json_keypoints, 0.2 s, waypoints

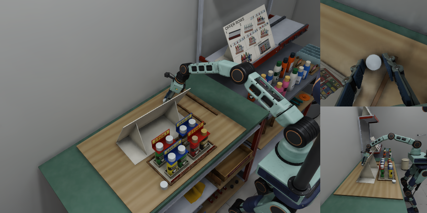R 795 98 42, 35 30 -89, 65 -76 0, 46. Base. Camera -187 918 1239, 56 -44 -70, -66 -75 -6
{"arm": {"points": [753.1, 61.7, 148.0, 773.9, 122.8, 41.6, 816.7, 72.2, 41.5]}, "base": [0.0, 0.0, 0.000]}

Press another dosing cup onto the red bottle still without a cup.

{"arm": {"points": [753.4, 60.7, 148.0, 787.1, 106.6, 41.5, 804.1, 86.5, 41.5]}, "base": [-0.1, 0.1, 0.000]}
